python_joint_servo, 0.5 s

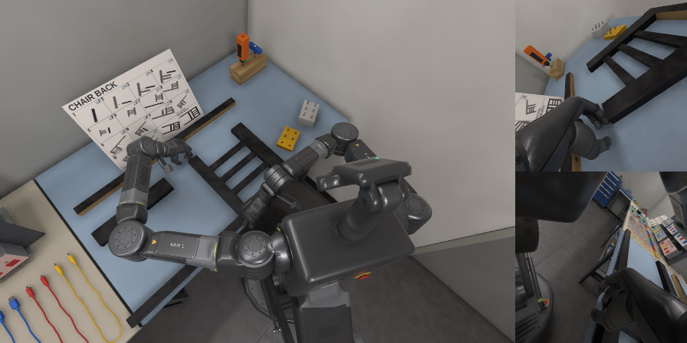R joints 84 -1 -91 113 81 -58 -8, 198 173 17, 0 0 -100, -50 86 0, 18, tips 15 29 125, 24 64 126, 3 61 125, -10 40 66, -21 39 59. L joints 78 71 -74 82 115 -63 -58, 511 396 18, 0 -1 -100, -51 86 -1, 20, tips 15 -29 125, 28 -64 126, 6 -64 125, -10 -40 66, -22 -39 60. Torso joints 201. Base. Camera -9 282 930, 39 -17 -90, -26 -96 7
right.servo_j([1.458, -0.021, -1.593, 1.969, 1.416, -1.007, -0.135])
right.gripper.move(0.018)
right.move_thumb(0.015, 0.029, 0.125)
right.move_index(0.024, 0.064, 0.126)
right.move_middle(0.003, 0.061, 0.125)
right.move_ring(-0.010, 0.040, 0.066)
right.move_little(-0.021, 0.039, 0.059)
left.servo_j([1.360, 1.234, -1.293, 1.424, 2.009, -1.108, -1.012])
left.gripper.move(0.020)
left.move_thumb(0.015, -0.029, 0.125)
left.move_index(0.028, -0.064, 0.126)
left.move_middle(0.006, -0.064, 0.125)
left.move_ring(-0.010, -0.040, 0.066)
left.move_little(-0.022, -0.039, 0.060)
torso.move(0.201)
base.move(0.000, 0.000, 0.000)

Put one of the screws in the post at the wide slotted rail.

right.servo_j([1.558, -0.033, -1.516, 1.988, 1.519, -1.038, -0.098])
right.gripper.move(0.019)
right.move_index(0.024, 0.064, 0.125)
right.move_middle(0.006, 0.064, 0.125)
right.move_ring(-0.010, 0.041, 0.066)
right.move_little(-0.021, 0.039, 0.060)
left.servo_j([1.435, 1.243, -1.252, 1.442, 1.990, -1.205, -0.946])
left.move_thumb(0.015, -0.029, 0.124)
left.move_index(0.024, -0.065, 0.126)
left.move_ring(-0.010, -0.040, 0.067)
left.move_little(-0.021, -0.039, 0.060)
